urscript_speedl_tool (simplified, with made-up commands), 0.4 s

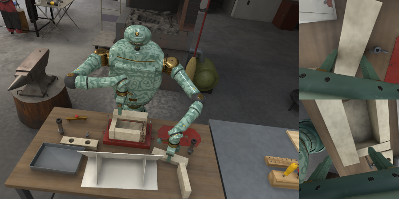R -87 905 996, 0 100 0, -14 0 -99, 92. L 242 1078 773, 1 100 0, 31 0 95, 56. Base. Camera 1108, 7 63 77, 99 -10 0

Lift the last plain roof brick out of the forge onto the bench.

right: speedl(in_tool([0.025, -0.019, 0.018, 0.00, -0.01, -0.17]), a=5)
right: rq_move(42)
left: speedl(in_tool([0.000, 0.000, 0.000, 0.00, 0.00, 0.00]), a=5)
left: rq_move(150)
set_base([0.000, 0.000, 0.000])
